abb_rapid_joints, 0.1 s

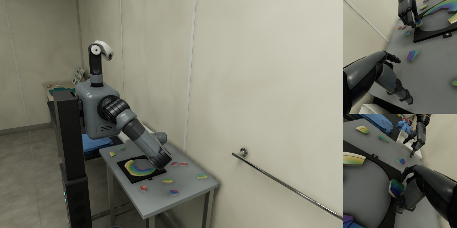R joints 29 41 -69 113 43 -46 -5, 404 23 39, 1 0 -100, 22 98 0, 24, tips 16 18 108, 26 74 109, 6 44 69, -13 41 61. L joints 23 88 -65 118 88 -18 -30, 424 298 48, 0 0 -100, -58 81 0, 71, tips 17 13 122, 29 -105 124, 6 -44 75, -13 -40 67. Torso joints 805. Base. Camera -241 -1179 854, 51 79 -34, 85 -53 4
T_ROB_R: MoveAbsJ [28.9,41.1,-69.5,112.8,43.1,-45.9,-5.3], vmax, fine, tool0;
T_ROB_R: g_MoveTo 23.9;
T_ROB_R: Set_thumb [16.3,18.4,107.8];
T_ROB_R: Set_index [26.4,74.0,109.2];
T_ROB_R: Set_middle [5.6,43.7,69.3];
T_ROB_R: Set_ring [-13.3,41.3,61.1];
T_ROB_L: MoveAbsJ [23.2,87.8,-65.4,117.6,88.2,-17.6,-30.3], vmax, fine, tool0;
T_ROB_L: g_MoveTo 70.9;
T_ROB_L: Set_thumb [17.2,12.9,121.9];
T_ROB_L: Set_index [29.0,-105.2,123.7];
T_ROB_L: Set_middle [5.6,-43.8,74.6];
T_ROB_L: Set_ring [-13.1,-40.2,66.6];
Set_torso [804.8];
Set_base [0.0,0.0,0.0];

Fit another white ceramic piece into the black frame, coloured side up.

T_ROB_R: MoveAbsJ [37.4,43.3,-77.8,116.8,62.4,-47.0,-29.6], vmax, fine, tool0;
T_ROB_R: g_MoveTo 9.2;
T_ROB_R: Set_thumb [18.5,29.4,105.7];
T_ROB_R: Set_index [25.4,63.0,106.2];
T_ROB_R: Set_middle [5.6,43.7,69.1];
T_ROB_R: Set_ring [-13.3,41.8,60.2];
T_ROB_L: g_MoveTo 70.5;
T_ROB_L: Set_thumb [17.1,13.0,121.8];
T_ROB_L: Set_index [29.2,-105.1,123.7];
T_ROB_L: Set_middle [5.6,-43.8,74.7];
T_ROB_L: Set_ring [-13.0,-39.5,65.9];
